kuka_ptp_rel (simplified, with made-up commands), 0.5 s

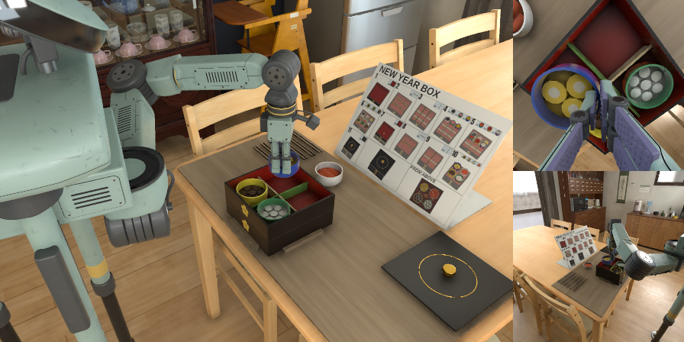R joints -86 103 71 122 68 99 -9, 575 144 878, 0 -1 -100, -51 -86 1, 3. Torso joints 544. Base. Camera 241 -670 1523, 25 76 -60, 94 -34 -3

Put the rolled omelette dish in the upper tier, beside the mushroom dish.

PTP_REL {A1 -1.44, A2 0.82, A3 2.07, A4 -0.53, A5 0.54, A6 -1.92, A7 2.49}
GRIP(0.0)
